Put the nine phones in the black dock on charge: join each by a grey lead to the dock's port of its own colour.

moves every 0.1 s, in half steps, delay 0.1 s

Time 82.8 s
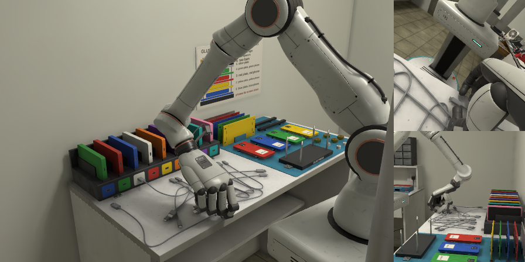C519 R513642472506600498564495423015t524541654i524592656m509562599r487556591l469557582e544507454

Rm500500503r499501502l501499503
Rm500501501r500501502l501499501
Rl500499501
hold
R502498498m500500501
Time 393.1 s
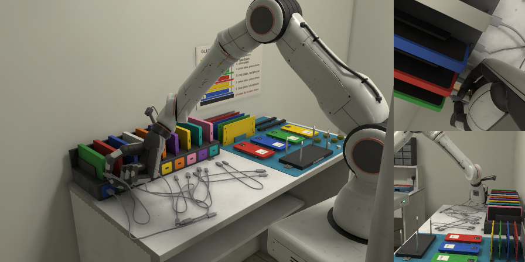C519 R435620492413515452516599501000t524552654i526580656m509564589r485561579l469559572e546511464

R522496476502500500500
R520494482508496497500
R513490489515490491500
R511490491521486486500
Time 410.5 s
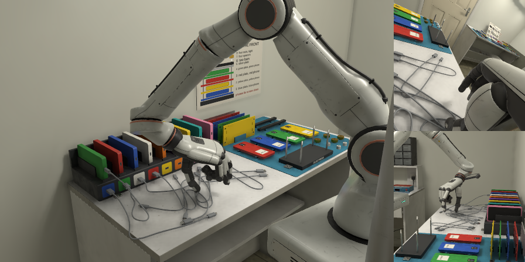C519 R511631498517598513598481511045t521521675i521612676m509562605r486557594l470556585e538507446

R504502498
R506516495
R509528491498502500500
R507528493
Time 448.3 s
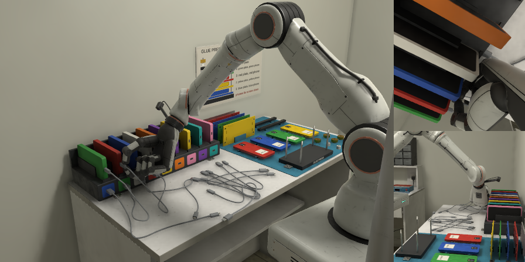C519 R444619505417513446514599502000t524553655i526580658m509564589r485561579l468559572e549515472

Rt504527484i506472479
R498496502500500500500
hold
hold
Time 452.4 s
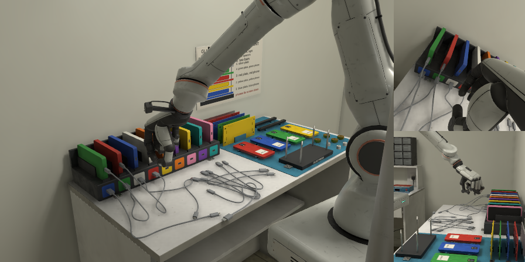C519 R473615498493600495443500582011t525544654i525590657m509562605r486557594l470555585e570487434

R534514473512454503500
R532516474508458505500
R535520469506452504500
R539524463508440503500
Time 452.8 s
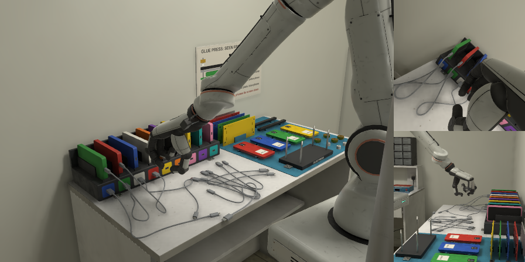C519 R480617492492600505416491553011t525544654i525590657m509562605r486557594l470555585e577485432

R541526459510430501500
R537522463510428499500
R533522467510426495500
R530520470509424493500
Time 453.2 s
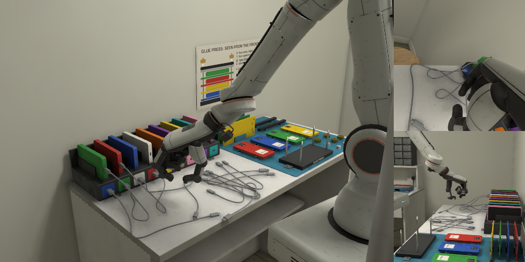C519 R488622483488599509401488505011t525544654i525590657m509562605r486557594l470555585e578485434

R528518472507426493500
R528516476505426490500
R526514478503426490500
R524514482501426488500
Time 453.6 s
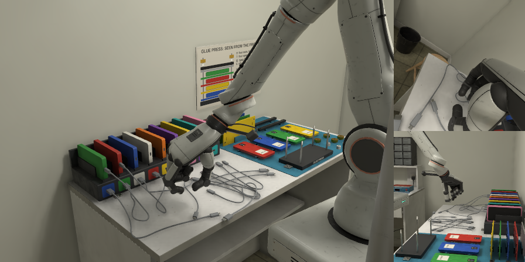C519 R494626476489599510414495450011t525544654i525590657m509562605r486557594l470555585e575487441

R522514482499426488500
R517514483497428486500
R515512485495428486500
R511512487495426486500
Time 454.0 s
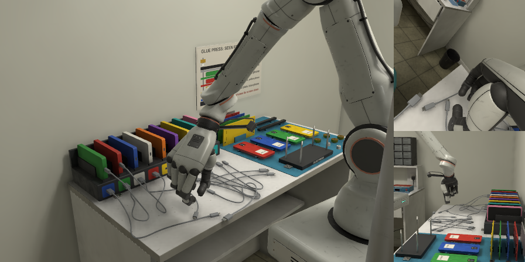C519 R499629471493600505454501411011t525544654i525589657m509562605r486557594l470555585e566492448

R509512489495426484500
R505514490495428482500
R502514494495436484500
R500514496495448486500
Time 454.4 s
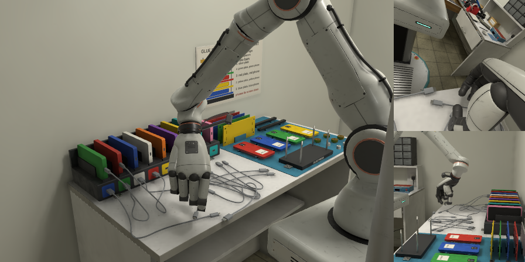C519 R503632468503600501508501400011t525544654i525589657m509562605r486557594l470555585e553500452

R500508500497466490500
R500504500
hold
hold
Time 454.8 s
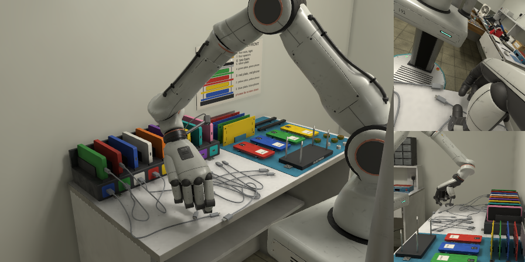C519 R503634468511599500535496406011t525544654i525589657m509562605r486557594l470555585e545505453

hold
R522500502498488502500t500499501i500501500
R542502503498474502500
R552504504498470502500t500499500
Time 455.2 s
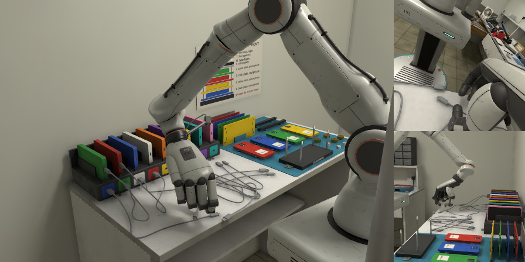C519 R506635469510599500540496409012t524543655i525590657m509562605r486557594l470555585e545505453

R550502506498470502500
R550502508498468502500
R550504506498468502500
R552504506498470502500
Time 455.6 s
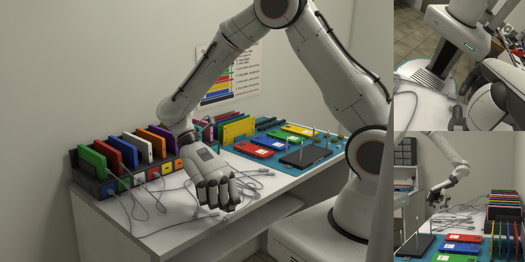C519 R516636470508600500561495421012t524543655i525590657m509562605r486557594l470555585e548502451

R548502506498472502500
R530500502498482500500
hold
hold
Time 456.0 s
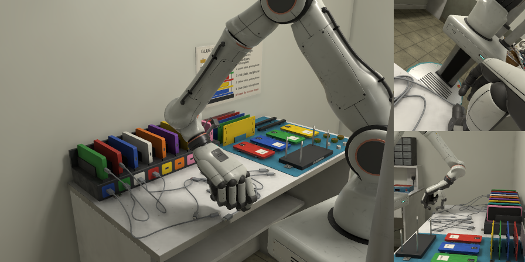C519 R524636471507600499573495432012t524543655i525590657m509562605r486557594l470555585e551500450

hold
hold
R504500502
R511508511
R519516518502500500500
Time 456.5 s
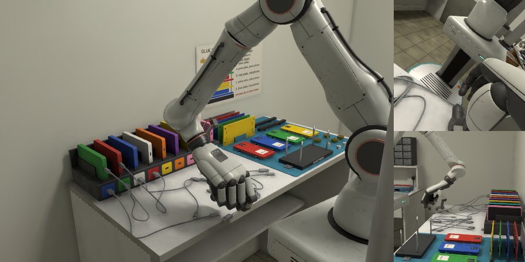C519 R524637471507600500573494432012t524543655i525590657m509562605r486557594l470555585e550500450

R515520513
R506520504
R502518498
R502512498
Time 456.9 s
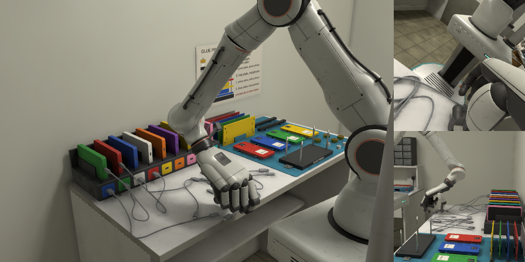C519 R526641474508600500573495432012t524543655i525590657m509562605r486557594l470555585e549502452

R502508498
R502506500
hold
hold
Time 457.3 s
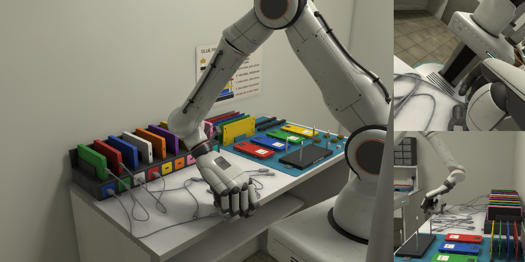C519 R526643474507600501573495432012t524543654i525590657m509562605r486557594l470555585e548503453

hold
R502502498t500505501i500495500
hold
Ri501495500
Ri501494500
Rt500502501
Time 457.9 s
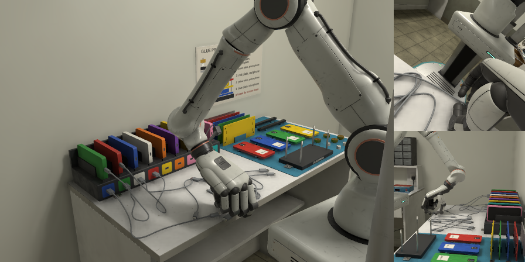C519 R526643474507600501573495432005t525547654i525586657m509562605r486557594l470555585e548503453

Ri500494500
R502500498t500503500i500494499
Rt500504500i501494499
Rt500504500i501495500
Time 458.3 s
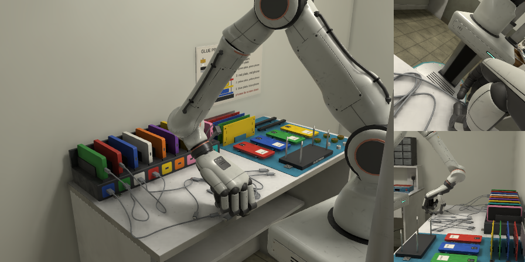C519 R526643474507600501573495432000t525549655i526579657m509562605r486557594l470555585e548503453

R504500498498500500500t500504500i501495500
Rt500504501i499500500
Rt500504500
Rt500504500
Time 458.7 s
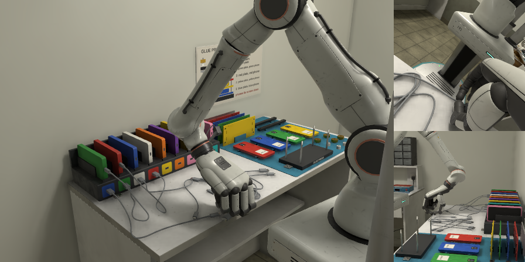C519 R526643473507600500573495432000t525554654i527575657m509562605r486557594l470555585e548503453

Rt500504500
Rt500504500
Rt500504500i500500499
Rt500504500
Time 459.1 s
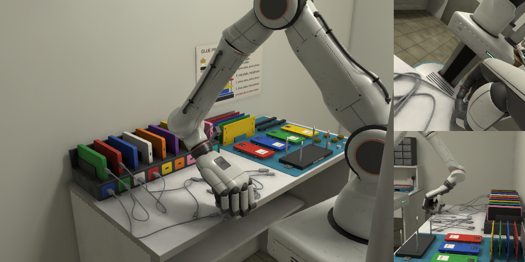C519 R526643473507600500573494432000t525558655i526577658m509562605r486557594l470555585e548503453

Rt500501499i501496498
Rt500502498i501494497m500500497r500500497l500500497
Rt501504497i502491496m500499495r500500496l501500496
Rr500500496l501501496
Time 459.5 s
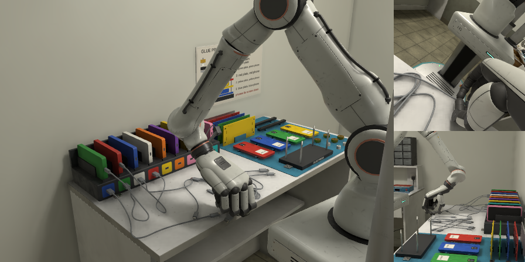C519 R526643473508600500573494432000t525559654i526578657m509562605r486557593l470556584e548503453

Rm500500495r500500496l501501496
Rm500500495r500500496l501501496
Rt500506497m500500496r500501496
R502490502t500509495i501490494m500500496r500501496l500501497
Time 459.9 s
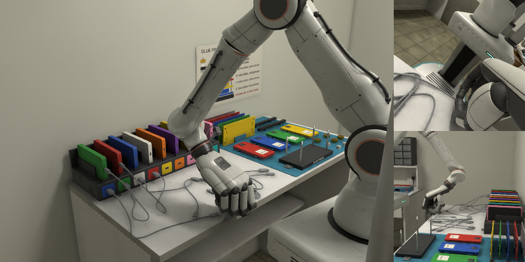C519 R526643473508600500573494432000t525558654i527577657m509562598r486557587l470557579e548503453

R502476504500502500500t501510494i502489493m500500496r500501496l500501497
R499462510500512500500m500500496r500501496l500501497
R496458522500526500500t501510495m500501496r500501497l500501497
R489468533500534500500i501489494r500502498l500501498
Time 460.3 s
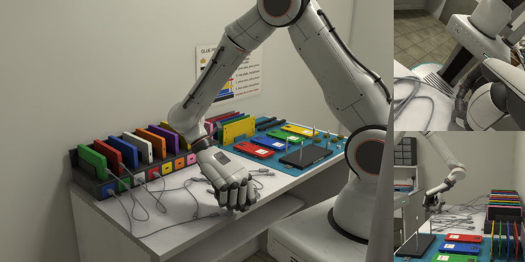C519 R526639474508600500571495429000t526559654i527576657m509562593r486558582l469558575e550501452

R483480543500538500500m500502498r499502498
R476494544500538500500l500501499
R473504540500538500500r499501499
R473512534500536500500r500501499
